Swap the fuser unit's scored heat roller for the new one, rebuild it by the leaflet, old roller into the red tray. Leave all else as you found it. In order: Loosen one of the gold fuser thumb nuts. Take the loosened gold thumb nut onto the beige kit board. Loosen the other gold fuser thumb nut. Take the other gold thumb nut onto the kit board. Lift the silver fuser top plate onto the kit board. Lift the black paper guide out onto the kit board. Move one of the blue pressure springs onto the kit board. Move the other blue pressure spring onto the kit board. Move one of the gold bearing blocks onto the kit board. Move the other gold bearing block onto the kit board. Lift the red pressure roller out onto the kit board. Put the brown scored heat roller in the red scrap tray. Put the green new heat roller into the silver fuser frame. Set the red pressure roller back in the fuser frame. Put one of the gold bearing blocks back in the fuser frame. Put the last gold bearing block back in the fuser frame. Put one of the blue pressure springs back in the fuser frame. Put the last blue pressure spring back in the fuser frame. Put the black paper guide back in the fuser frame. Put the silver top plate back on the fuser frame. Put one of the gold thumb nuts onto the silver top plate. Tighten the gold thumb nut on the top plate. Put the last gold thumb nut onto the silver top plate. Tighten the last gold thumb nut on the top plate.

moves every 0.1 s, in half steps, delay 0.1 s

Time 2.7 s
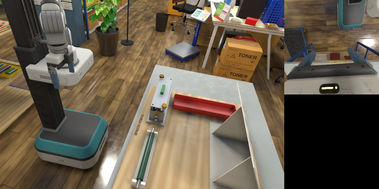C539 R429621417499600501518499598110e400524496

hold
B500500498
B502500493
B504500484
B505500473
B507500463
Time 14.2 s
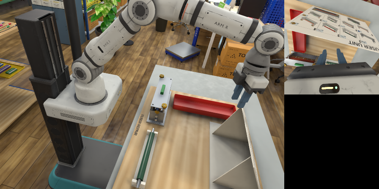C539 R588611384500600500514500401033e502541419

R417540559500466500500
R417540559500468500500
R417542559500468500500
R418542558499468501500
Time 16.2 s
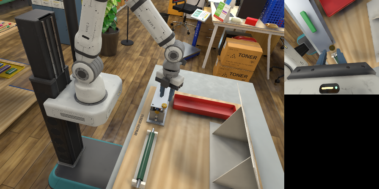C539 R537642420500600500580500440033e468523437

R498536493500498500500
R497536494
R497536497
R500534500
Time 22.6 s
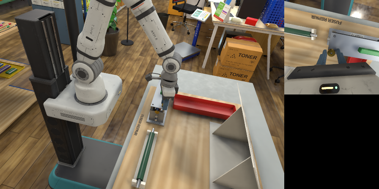C539 R536654420500600500517501598032e476525435

R500500500501618499500
R500500500501618501500
R500500500501616501500
R500500500501616499500
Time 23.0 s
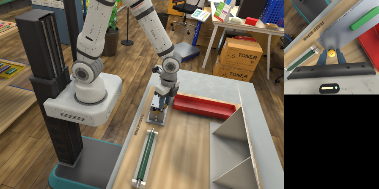C539 R536653420500600500585500552032e476525435

R500500500501616499500
R500500500501618499500
R500500500501618501500
R499500501501616501500
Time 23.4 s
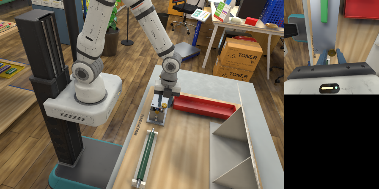C539 R536654420500600500596500470032e476525435

R500498500501616499500
R500500500501616499500
R500500500500600500483
R500500500500556500500
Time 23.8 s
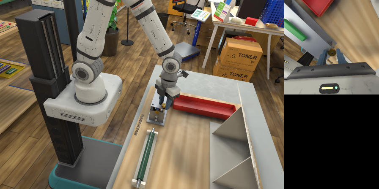C539 R536654420500600500543500410032e476525435

R500498500500518500500
hold
hold
hold
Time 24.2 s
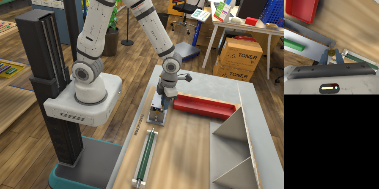C539 R537654420500600500528500404023e476525435

R497500503500482500500
R497500503500438500500
R497498503499400501500
R497498503499384501500
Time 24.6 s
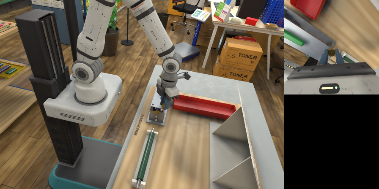C539 R537654420500600500553500415023e476525435

R497498503497382500500
R497498503499380499500
R497498503499380501500
R497498503499380501500
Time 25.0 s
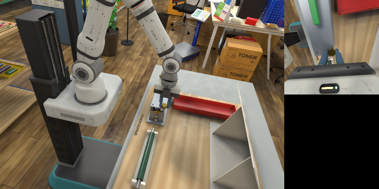C539 R536653420500600500600500494023e476525435

R497498503500380500500
R497498503500380500500
R499498501499380501500
R499498501497382500500
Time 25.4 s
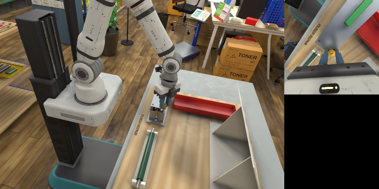C539 R536653420500600500571500571023e476525435

R499498501497382500500
R499498501499380501500
R497498503499380501500
R497498503499380501500
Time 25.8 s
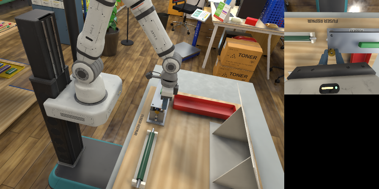C539 R536653420500600500494500600023e476525435

R497498503497380500500
R497498503497380500500
R497500503497382500500
R497500503497382500500
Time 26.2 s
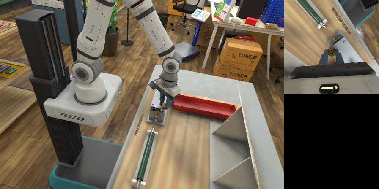C539 R536653420500600500428500570023e476525435

R497498503499380501500
R497498503499380501500
R497498503500380500500
R497498503500380500500
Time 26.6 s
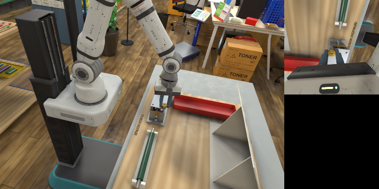C539 R536653420500600500402500482023e476525435

R497500503500382500500
R497500503497382500500
R497500503497398500500
R497500503500440500500
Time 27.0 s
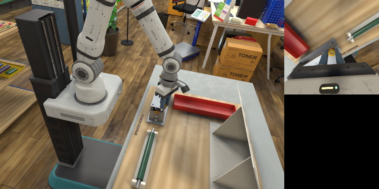C539 R537653420500600500439500421023e476525435

hold
hold
hold
R497500503501500501510
R497500503501500501509
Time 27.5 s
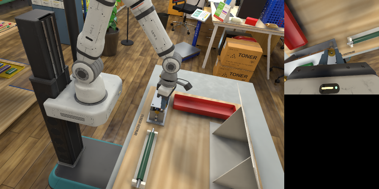C539 R537653420500600500452500412023e476525435

hold
R499498501500498500500
R500498500500516500500
R500500500500560500500
